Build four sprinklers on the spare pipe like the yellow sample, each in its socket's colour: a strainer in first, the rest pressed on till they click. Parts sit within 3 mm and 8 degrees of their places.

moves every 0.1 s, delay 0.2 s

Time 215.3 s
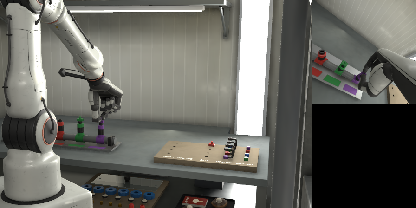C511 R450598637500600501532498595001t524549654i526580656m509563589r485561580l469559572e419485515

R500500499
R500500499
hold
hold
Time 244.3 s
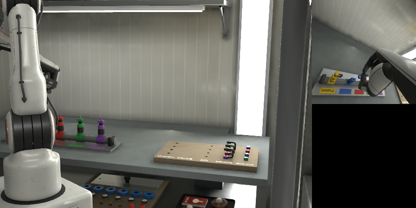C511 R386578655501600500559500581000t524550655i526580657m509564589r486561580l469560572e411487533

R500499500
hold
hold
hold
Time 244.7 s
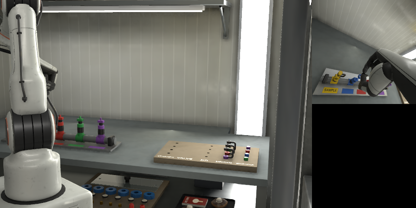C511 R385578655500600500558500581000t524550655i526580657m509564589r486561580l469560572e410487533

R502499499
R503499498
hold
hold
hold
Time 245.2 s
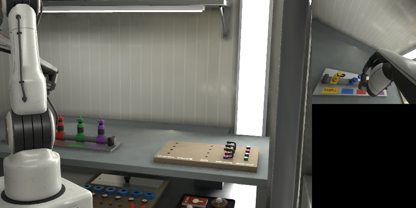C511 R386578655500600500558500581000t524550655i526580657m509564589r486561580l469560572e411487533

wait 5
R501500499500501500500
R501503499500503500500
R500504499500505500500
R500505498500505500500
R500504498500504500500t503510495i501492496
R500505498
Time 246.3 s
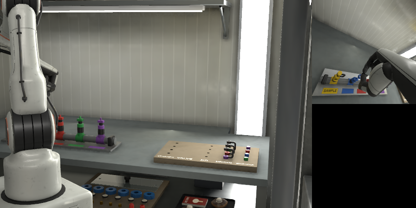C511 R386580655500600500563500578000t524550655i526580657m509564589r486561580l469560572e410488534

R500504499
R500504499
R500504499
R501504499
